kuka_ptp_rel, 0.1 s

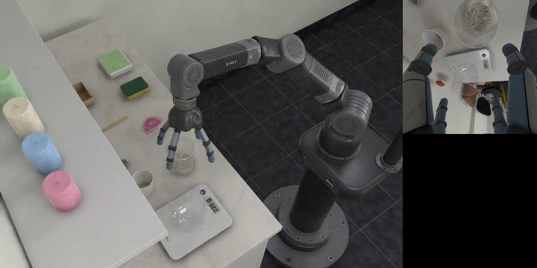R joints -121 -51 -95 59 141 -90 67, 589 -141 200, 24 27 -93, -49 86 13, 150, tips 0 -86 147, 86 0 147, 0 86 147, -86 0 147. Camera 901 442 1193, -31 -49 -81, -83 56 -2

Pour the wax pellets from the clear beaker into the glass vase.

PTP_REL {A1 0.75, A2 -1.29, A3 0.81, A4 -0.79, A5 0.02, A6 -0.75, A7 -0.62}
